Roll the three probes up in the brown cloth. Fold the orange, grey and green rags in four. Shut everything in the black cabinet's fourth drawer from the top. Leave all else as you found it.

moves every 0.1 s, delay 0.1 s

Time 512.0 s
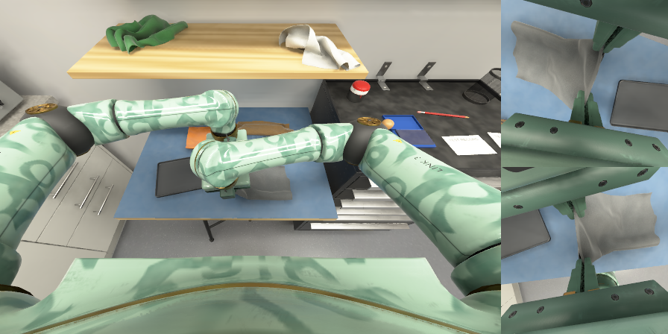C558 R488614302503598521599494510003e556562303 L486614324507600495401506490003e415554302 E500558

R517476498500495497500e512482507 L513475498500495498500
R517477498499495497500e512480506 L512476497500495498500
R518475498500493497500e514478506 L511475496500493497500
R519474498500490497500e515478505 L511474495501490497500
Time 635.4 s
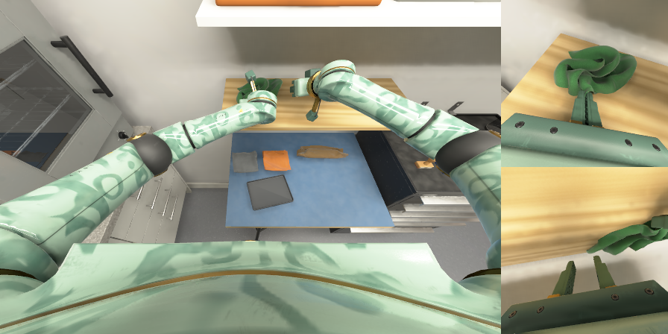C558 R544589388485559579402500481035e603561293 L503601383494558581600500508002e444571302 E500558

R500499499500502500500 L496492485498507500500
R499499500 L495493484499507500500
R498500500500502500500 L494494484499507500500
R498500501 L493494484499507500500e478499499
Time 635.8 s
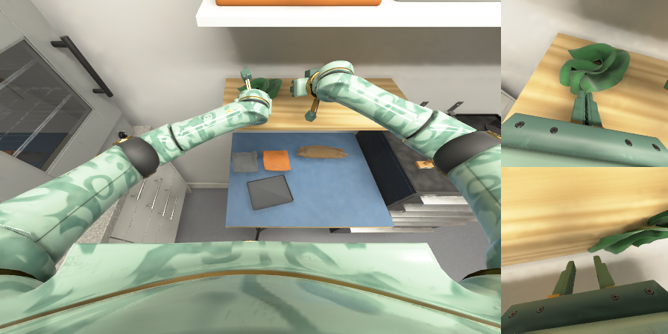C558 R544588388487559580401500483035e602561293 L502598377501559581600500498002e437573301 E500558

R497500501500501500500 L492495484499507500500
R497500501500501500500 L492496484499508500500
R497500501500502500500 L493496483499508500500
R496499501500502500500 L493496483499507500500
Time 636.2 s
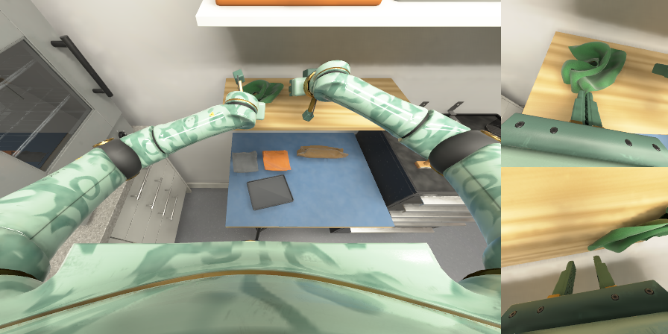C558 R543589388488559580401500485035e601561294 L499596370510560579599500487002e427573300 E500558

R496499500 L493497483499507500500
R497500500500501500500 L493498483499507501500
R497500501500502500500 L493498483499506501500
R497500501 L494498483499506500500
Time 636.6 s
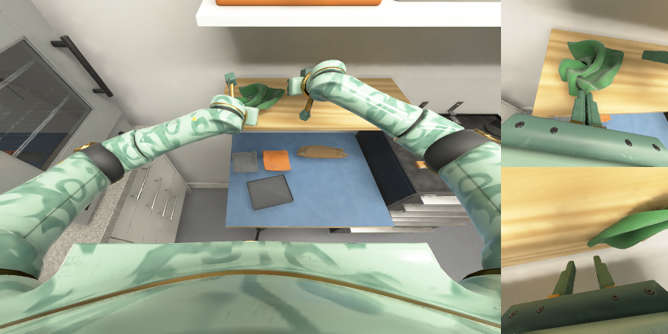C558 R542589389490559580401500488035e599562295 L496595363518561577597500477002e419573297 E500558

R497499501500501500500 L494498483499506500500
R498499500500502500500 L493498482499506500500e482495495
R498499500 L493498483499506501500
R497500500 L493499483499506501500
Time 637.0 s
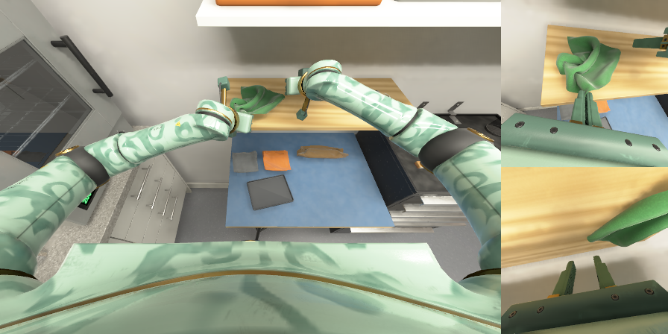C558 R540589389492559580400500490035e597562296 L493594355524562574595500469002e411573295 E500558

R497500501500501500500 L494500482498506500500
R497500501500502500500 L494499482499506500500
L495499486499505500500
R498500500 L496500489499504500500
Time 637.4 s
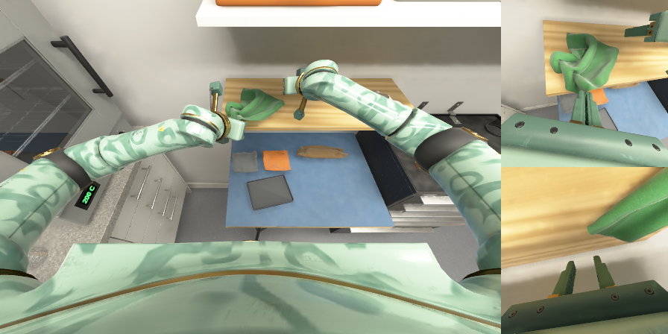C558 R539589390493559581400500492035e595562297 L490594348530564571592500461002e405572292 E500558

hold
hold
hold
hold
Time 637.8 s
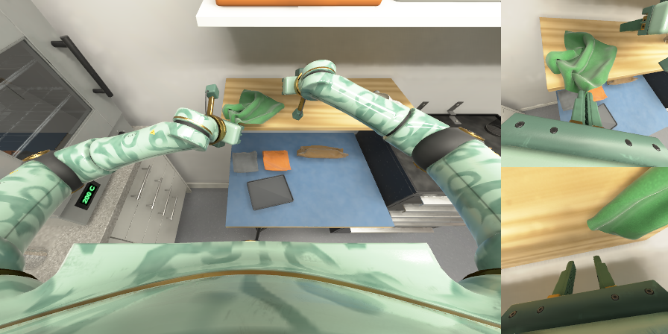C558 R539589390494559581400500492035e595563297 L489594345533564569590500457002e402571291 E500558

L500499499
R501498497500501501500 L500498499501501501500
R503497491500502503500 L501496498501502503500
R506496484499503506500 L501493497501503506500
R510496477498504508500 L502489496501504508500
